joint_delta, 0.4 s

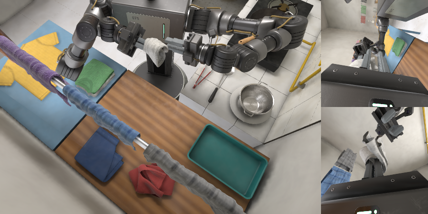R joints 83 7 -33 129 -60 -39 139, 426 98 1219, 39 90 17, -86 29 41, 4. L joints 141 60 -124 121 18 51 -155, 357 145 1176, -27 -95 -17, 12 14 -98, 20. Torso joints 547. Base. Camera 841 224 1751, -37 -9 -93, -22 98 -1

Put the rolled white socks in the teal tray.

R500500500500500500501496 L503509499507496496503540 B500500500
